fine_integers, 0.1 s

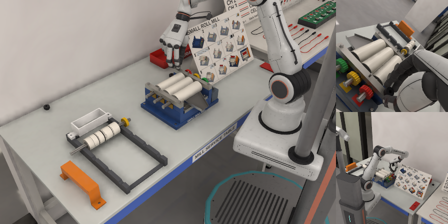R 579 -80 949, 0 0 -100, -1 100 0, 17, tips 22 48 177, 34 85 178, 9 86 178, -15 60 80, -31 60 72. Base. Camera -81 1126 1762, 40 -67 -63, -86 -51 0
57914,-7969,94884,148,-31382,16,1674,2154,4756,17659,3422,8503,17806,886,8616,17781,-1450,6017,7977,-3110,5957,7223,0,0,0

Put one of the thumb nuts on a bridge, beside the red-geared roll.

57929,-8042,94698,-1448,-31375,-25,166,2419,7267,16809,3162,7178,17334,797,7471,17272,-1477,6063,7968,-3032,5891,7277,6,-9,1
